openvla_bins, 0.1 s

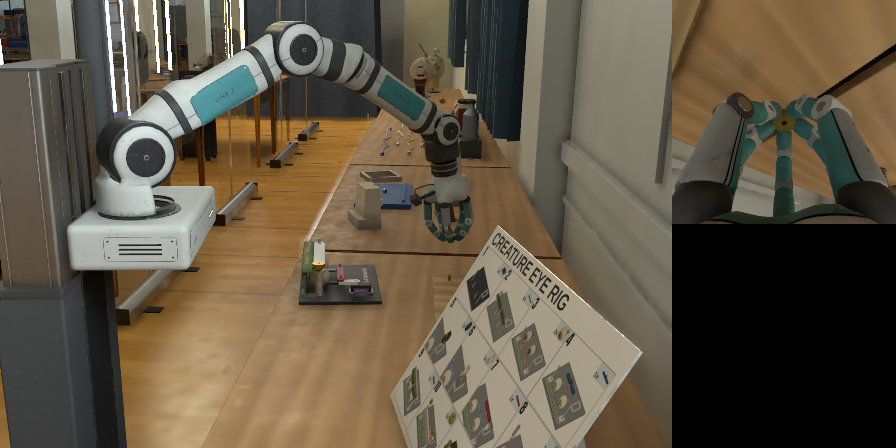R 267 24 1742, 15 93 34, 26 -37 89, 20, tips 0 -18 145, 17 -6 146, 11 15 146, -10 14 145, -16 -6 146. Base. Camera 551, 0 -96 -26

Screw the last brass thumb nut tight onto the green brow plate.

125 126 127 128 123 125 8 128 128 128 128 128 128 128 128 128 128 128 128 128 128 128 128 128 128
